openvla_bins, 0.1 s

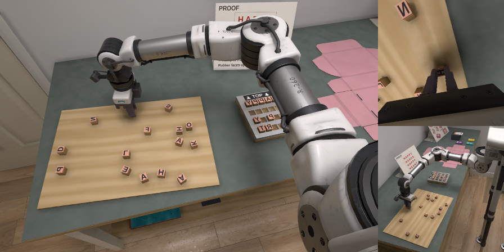R -193 -54 736, 0 57 82, -1 -82 57, 19. Base. Camera 612, 0 -56 -83

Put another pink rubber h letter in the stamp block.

134 123 121 128 131 132 0 128 128 128
